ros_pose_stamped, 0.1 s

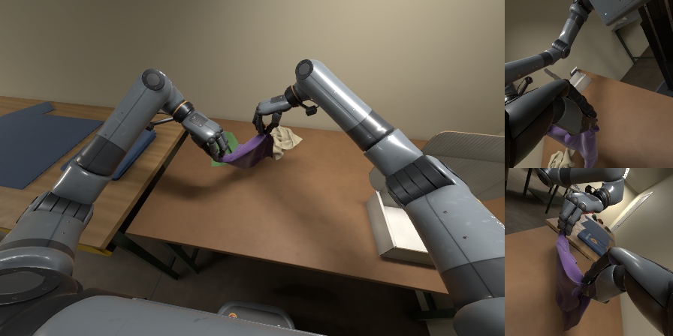R 644 51 229, 0 18 -98, -4 98 18, 0, tips 16 39 123, 24 53 125, 6 54 124, -13 48 121. L 503 183 227, 1 -22 -98, 32 93 -20, 0, tips 16 -37 124, 24 -50 125, 6 -51 125, -13 -48 121. Base. Head 9 49. Camera 128 12 624, 65 10 -75, 15 -99 0
right_pose: {position: {x: 0.6438, y: 0.0510, z: 0.2290}, orientation: {x: -0.019, y: 0.996, z: 0.090, w: 0.000}}
right_gripper: {position: 0.0000}
right_thumb: {thumb_x: 0.0163, thumb_y: 0.0386, thumb_z: 0.1234}
right_index: {index_x: 0.0240, index_y: 0.0533, index_z: 0.1252}
right_middle: {middle_x: 0.0056, middle_y: 0.0536, middle_z: 0.1241}
right_ring: {ring_x: -0.0126, ring_y: 0.0476, ring_z: 0.1213}
left_pose: {position: {x: 0.5034, y: 0.1829, z: 0.2267}, orientation: {x: 0.160, y: 0.981, z: -0.108, w: 0.024}}
left_gripper: {position: 0.0000}
left_thumb: {thumb_x: 0.0157, thumb_y: -0.0371, thumb_z: 0.1237}
left_index: {index_x: 0.0237, index_y: -0.0503, index_z: 0.1249}
left_middle: {middle_x: 0.0056, middle_y: -0.0513, middle_z: 0.1245}
left_ring: {ring_x: -0.0126, ring_y: -0.0478, ring_z: 0.1213}
base: {forward: 0.0000, left: 0.0000, turn_left: 0.000}
head: {pan: 0.151, tilt: 0.852}

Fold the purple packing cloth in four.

right_pose: {position: {x: 0.6499, y: 0.0630, z: 0.2046}, orientation: {x: -0.019, y: 0.997, z: 0.081, w: 0.004}}
right_thumb: {thumb_x: 0.0190, thumb_y: 0.0545, thumb_z: 0.1178}
right_index: {index_x: 0.0229, index_y: 0.0422, index_z: 0.1208}
right_middle: {middle_x: 0.0056, middle_y: 0.0492, middle_z: 0.1220}
right_ring: {ring_x: -0.0122, ring_y: 0.0483, ring_z: 0.1212}
left_pose: {position: {x: 0.5093, y: 0.1952, z: 0.2025}, orientation: {x: 0.161, y: 0.982, z: -0.098, w: 0.026}}
left_thumb: {thumb_x: 0.0191, thumb_y: -0.0567, thumb_z: 0.1164}
left_index: {index_x: 0.0227, index_y: -0.0380, index_z: 0.1198}
left_middle: {middle_x: 0.0056, middle_y: -0.0472, middle_z: 0.1228}
left_ring: {ring_x: -0.0122, ring_y: -0.0478, ring_z: 0.1212}
